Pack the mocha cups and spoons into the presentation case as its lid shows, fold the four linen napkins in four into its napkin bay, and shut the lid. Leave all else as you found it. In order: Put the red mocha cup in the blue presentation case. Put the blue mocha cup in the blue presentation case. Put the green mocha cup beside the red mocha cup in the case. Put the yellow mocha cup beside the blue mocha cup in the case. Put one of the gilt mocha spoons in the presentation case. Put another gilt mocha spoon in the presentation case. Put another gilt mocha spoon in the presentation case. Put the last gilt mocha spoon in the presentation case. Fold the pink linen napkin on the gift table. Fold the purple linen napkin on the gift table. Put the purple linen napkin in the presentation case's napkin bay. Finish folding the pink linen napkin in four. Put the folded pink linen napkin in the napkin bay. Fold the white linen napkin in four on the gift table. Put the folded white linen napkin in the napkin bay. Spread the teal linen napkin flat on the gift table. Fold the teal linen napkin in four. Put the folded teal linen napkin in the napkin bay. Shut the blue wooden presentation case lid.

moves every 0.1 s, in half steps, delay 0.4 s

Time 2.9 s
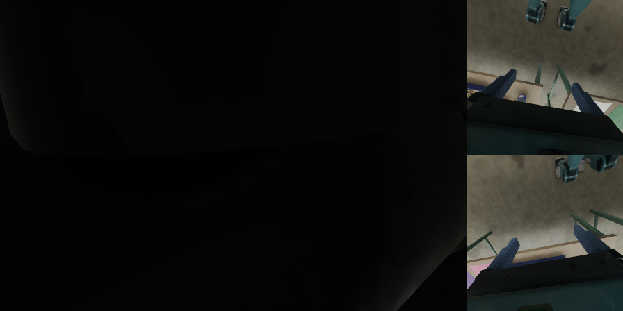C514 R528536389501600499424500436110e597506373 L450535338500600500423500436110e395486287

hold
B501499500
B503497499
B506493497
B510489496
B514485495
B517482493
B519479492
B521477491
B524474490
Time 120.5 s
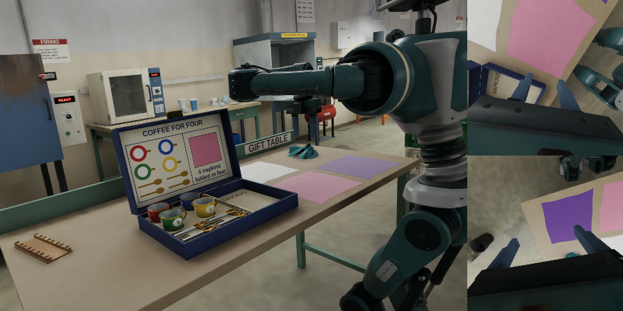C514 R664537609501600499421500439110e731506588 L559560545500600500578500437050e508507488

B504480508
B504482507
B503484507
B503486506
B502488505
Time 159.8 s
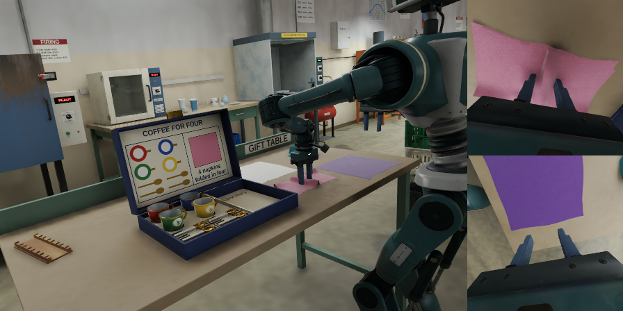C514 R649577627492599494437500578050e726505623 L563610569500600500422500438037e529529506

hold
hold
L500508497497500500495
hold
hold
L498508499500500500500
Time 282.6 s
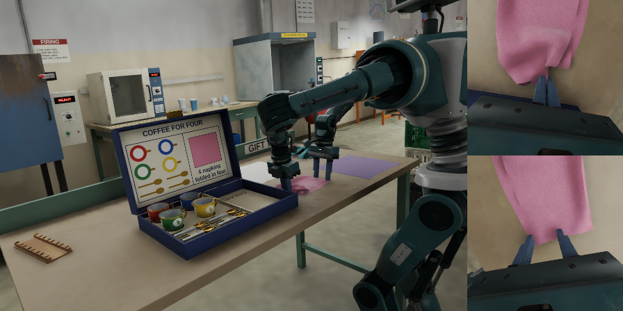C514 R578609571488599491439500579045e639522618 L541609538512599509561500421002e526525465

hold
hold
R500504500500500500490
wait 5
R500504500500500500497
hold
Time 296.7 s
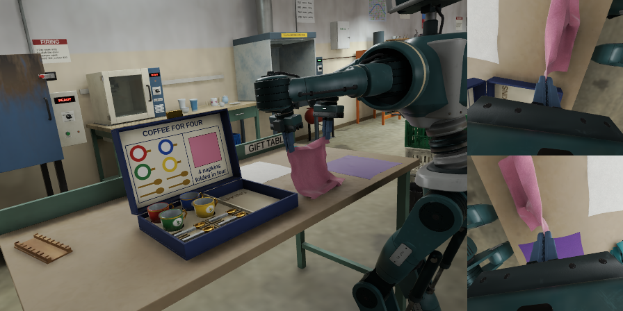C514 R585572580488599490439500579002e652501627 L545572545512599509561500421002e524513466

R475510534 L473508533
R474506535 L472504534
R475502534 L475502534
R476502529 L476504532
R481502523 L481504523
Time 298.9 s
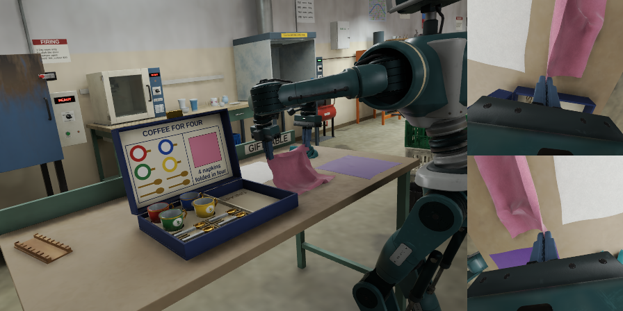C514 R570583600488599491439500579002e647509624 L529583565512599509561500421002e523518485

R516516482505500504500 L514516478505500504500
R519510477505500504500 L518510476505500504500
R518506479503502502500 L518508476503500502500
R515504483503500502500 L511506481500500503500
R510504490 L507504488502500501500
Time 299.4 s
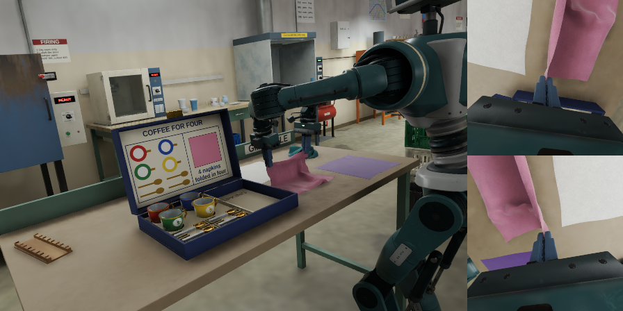C514 R570590600487599492438499579002e646513624 L529590565511599510561502421002e523520486

hold
hold
L500500500
hold
hold
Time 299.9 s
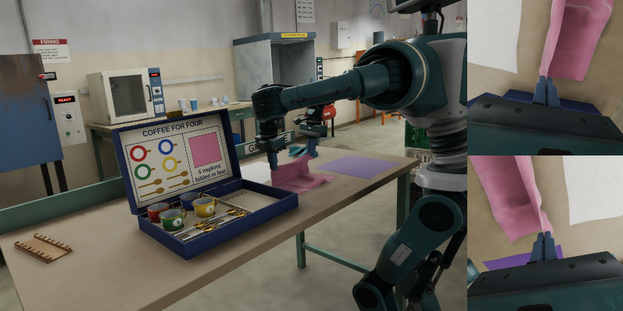C514 R573591596485599494439495579002e648512625 L532591560509599513561505421002e523521480

R504502498 L502502497
R509504492 L507504490
R515508483 L513508482
R519512477 L519512477
R523514475 L522516474
R525516473 L525516473
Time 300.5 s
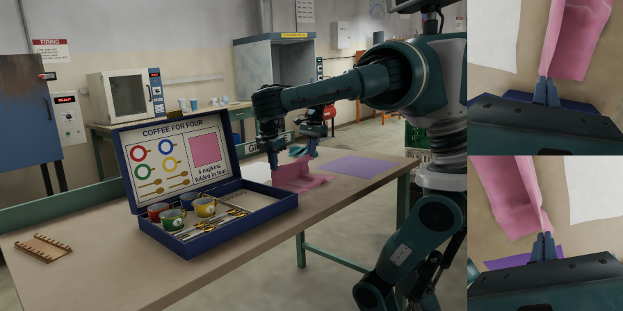C514 R574592596485599494439495579002e648512625 L533591560509599513561505421002e523521479

R525518473 L525518473
R523520475 L522520474
R521522478 L521524475
R521526478 L519526477499500502500
R520528480 L520528480497500500500
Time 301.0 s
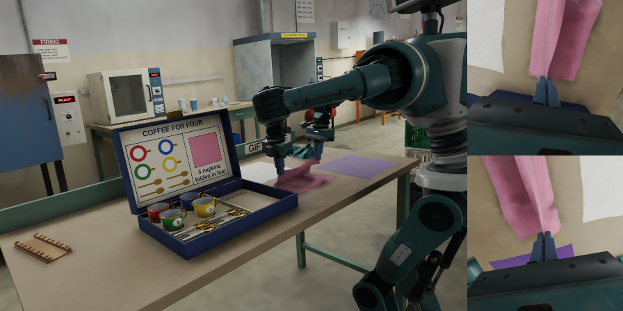C514 R579595589485599494439495579002e649513626 L538595554509599513561505421002e523522474

R519530481500502497500 L517530480
R517530483496500495500 L515530483497500498500
R513530485495500496500 L512530484495500496500
R510524490495500496500 L508524489495500496500
R508516493 L506516492497500498500
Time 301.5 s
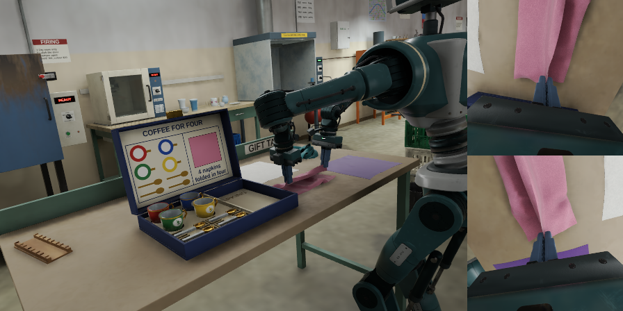C514 R585601583485599494439496579002e650516626 L544601548509599512561504421002e524524470

hold
hold
hold
R498500503 L498500503
R495500506 L495500504
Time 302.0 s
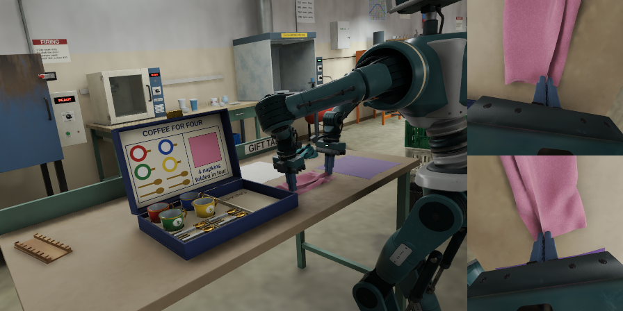C514 R588608580488599491439500579002e649520625 L546607544512599509561500421002e525526470

R493500510 L491500508
R490500513 L489500512
R492500511 L490500510
R494500508 L494500505
L496500502
hold
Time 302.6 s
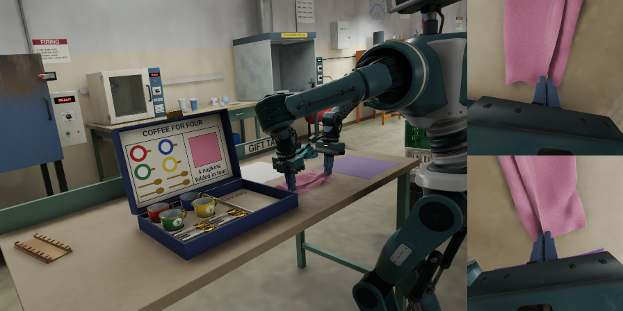C514 R587608581488599491439500579002e649521625 L546608545512599510561500421002e525526471

R500500500
hold
R500500500500500500540 L500500500498500499540
R502500501500500500540 L500500500498500499540
R500500500500500500540 L500498500500500500540
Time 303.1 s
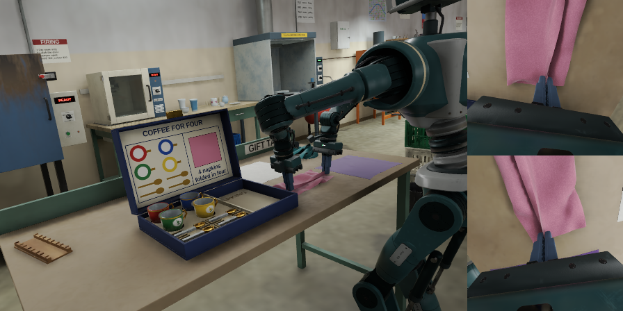C514 R585608583488599491439500579002e649521625 L544608547512599510561500421002e525527472

R500500500500500500540 L500500500500500500540
R500498500500500500536 L500500500500500500538
R500500500
hold
hold
hold
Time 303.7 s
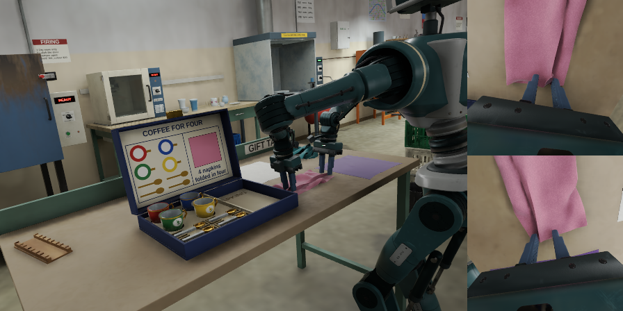C514 R585608583488599491439500579033e649521625 L544607547512599509561500421031e524527472

hold
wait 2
R497496500500500500482 L499498502500500500492
R493492502500498500500 L496494505500498500500
R486486505500496500500 L494486511500496500500
R481484506500494500500 L492484514500496500492e496486509
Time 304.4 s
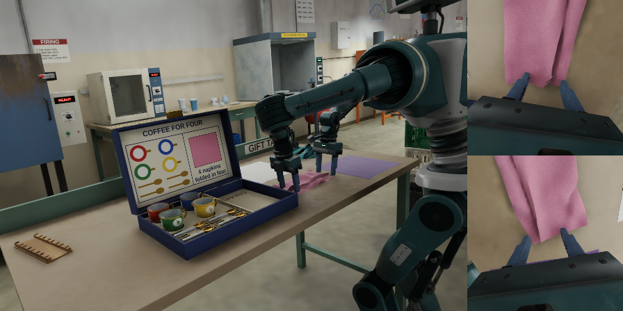C514 R585608583488599491439500579060e649521625 L544607547512599509561500421060e524527472

R478486509 L490486517500496500500e496490512
R479490512500498500500 L486490519500496500500
R480496517500498500500 L483496520
R480502520 L481500523
R485510521 L483508520
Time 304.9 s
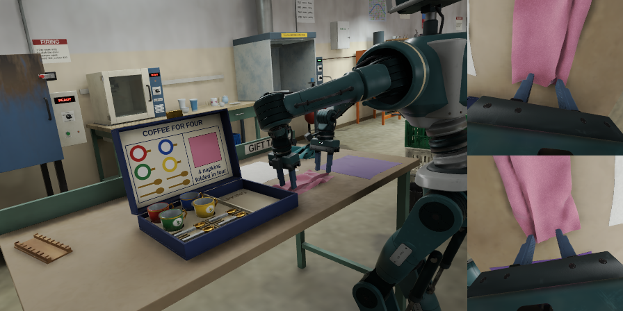C514 R582605584489599491436500577042e648520624 L543605549512599509563500422044e524525474

R487514518 L487514518502500501497
R492520511 L493520510
R495522504 L496522505500500500500
R499520502 L497520500
R500514500 L500514500
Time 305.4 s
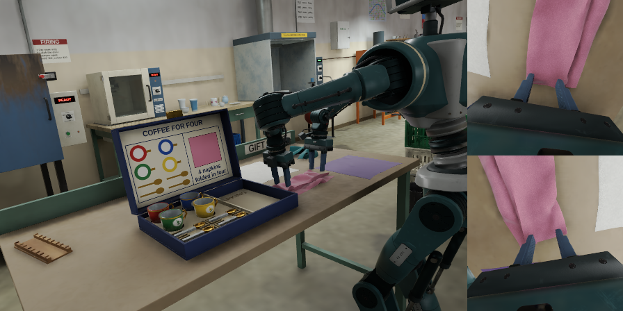C514 R577605589489599491436500576042e646520623 L538605554512599509564500423044e524526478

hold
R500502500 L500502500
hold
hold
R500502500500500500490 L500502500500500500492
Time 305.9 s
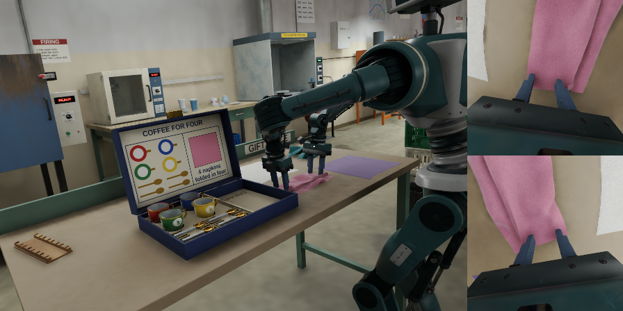C514 R576610590489599491436500576042e645523622 L538609556512599510564500423041e524528480

R500502500500500500490
R500502500500500500490 L500502500500500500492
L500502500500500500492
hold
hold
R499502502500500500490 L500502500500500500492
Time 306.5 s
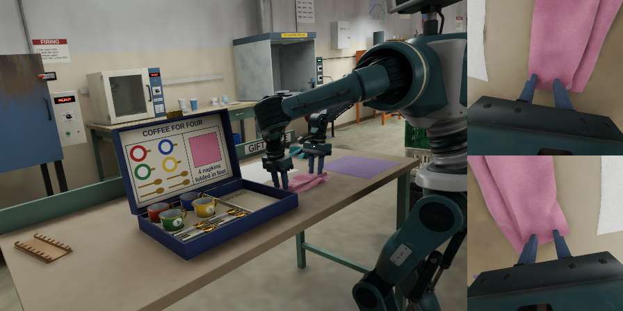C514 R577610590489599490436500577028e645523622 L538610556512599510564500423030e524528480

R499502502500500500490
R500502500500500500492 L500502500500500500494
hold
R500502500500500500503
hold
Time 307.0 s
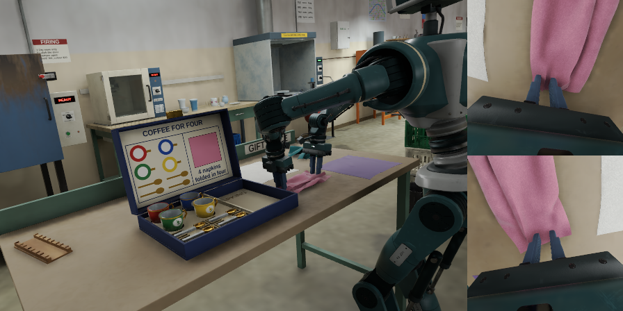C514 R576610590489599490436500577017e645524622 L538610556512599510564500423017e524528480

R500502500500500500493 L498502499500500500495
R500502500500500500493
L500502500500500500497
R499502502500500500495
hold
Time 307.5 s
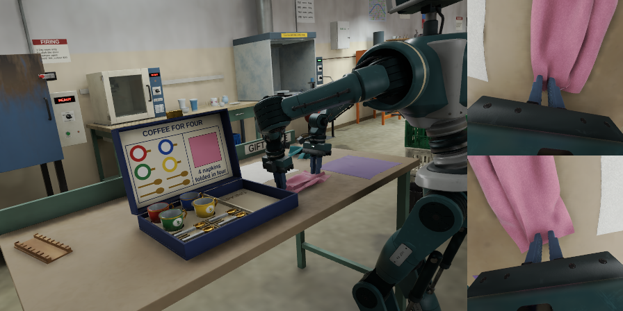C514 R576610590489599490436500577013e645524622 L538609556512599510564500423008e524528480

R500502500
hold
hold
hold
hold
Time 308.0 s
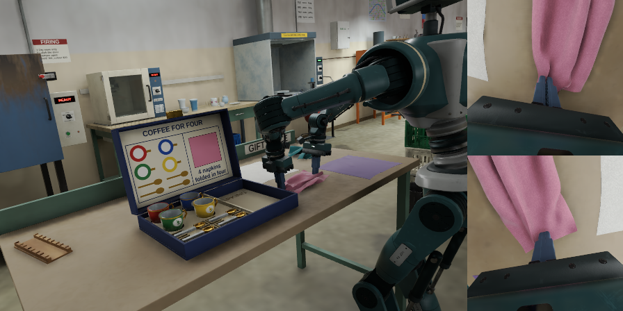C514 R576610590489599490436501577000e645524622 L538609556511599510564500423002e524528480

R501496498 L501498498498500499500
R502490497497500498500 L502490497495500496500
R505478494492500494500 L505478494492500494500
R507468490489500492500 L509466492492500491500
R511462488488500489500 L511462488490500490500
R515462483488500489500 L513462485487500488500
R517464480486500489500 L517464480485500487500
R518466479484500488500 L520468480484500488500
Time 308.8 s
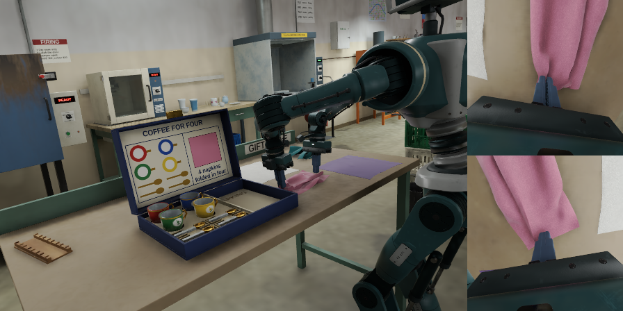C514 R577606589492599486436505577000e646523623 L538606554514599506564495424002e524527480

R518468479485500487500e497486500 L520468480486500489500
R515470479487500488500e496488499 L517470480487502488500
R512478484489500492500 L512476484490500490500
R507486490494500495500 L509486492492500494500
R505494496 L505494496
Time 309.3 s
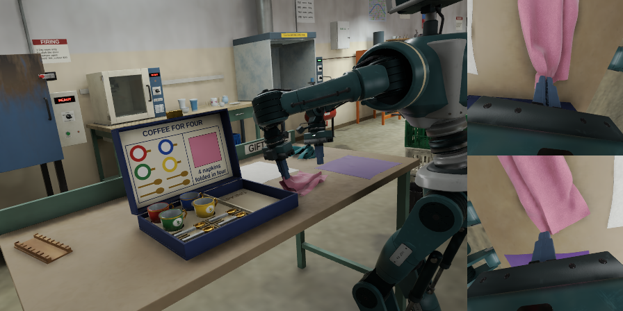C514 R581597584502597474437521575000e647520624 L542597550524597494563479425002e523524480

R501498498498500499500 L501498498
hold
hold
hold
hold
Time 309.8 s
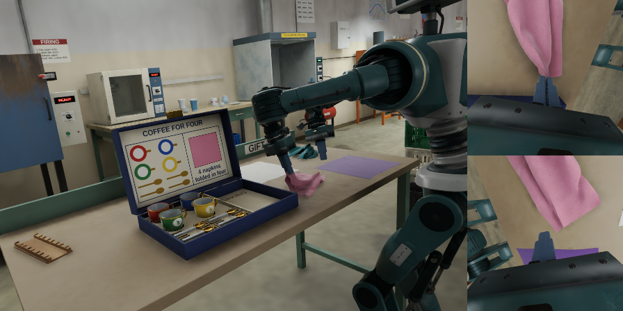C514 R584592581507595468439529573000e647518624 L545592547530595487561470427002e523522481

hold
R496502502502496501540
R492506504505492504540
R485510507507484508540
R477512511509478512532
R473514513509476514500
R473516513511476516500
R473516513512474514500
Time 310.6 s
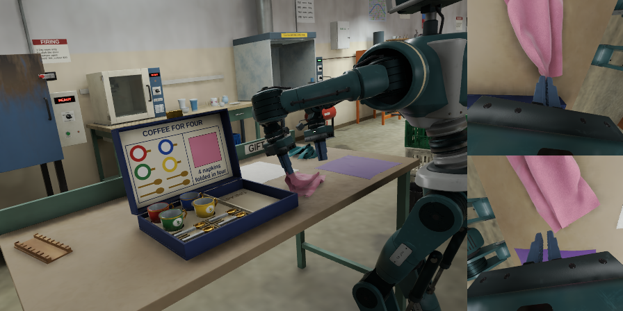C514 R583593582507595470435527571014e646519624 L545592547530595487561471427002e523522481

R472516514512474514500
R470516513512474514500
R473518513512476514500
R473522510507482510500
R477528508505488506500
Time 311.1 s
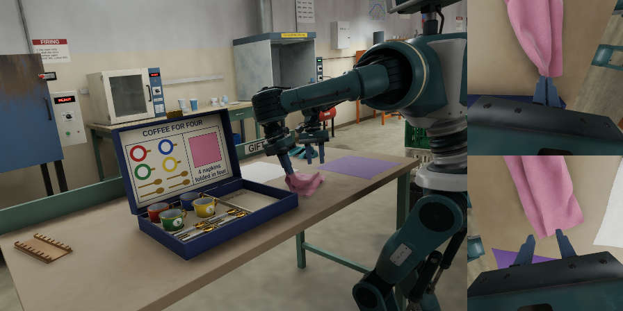C514 R576597585501598480418512556042e643519621 L545592547530595487561471427002e523522481

R481532506
R486534502
R492530501
R497524500
R499516502
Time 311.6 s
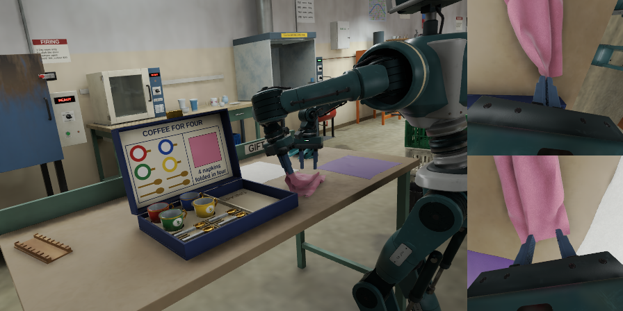C514 R569603588494599487409500542042e639522618 L545592547530595487561471427002e523522481

R499510502
hold
hold
hold
R500504500
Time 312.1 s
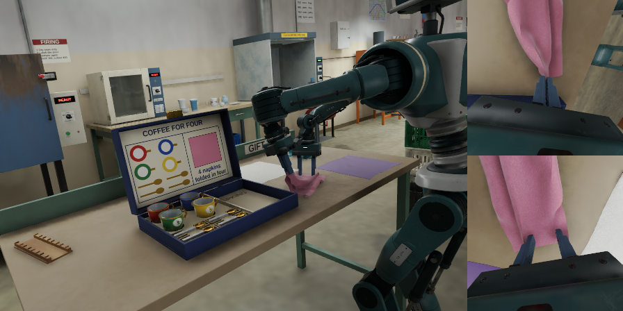C514 R567610588494599487409500542042e637526615 L545592547530595487561471427002e523522481

R500504500499500502490
hold
R503504500500500500492
R502506501500500500490
R500504500500500500503
hold
R502504501500500500495
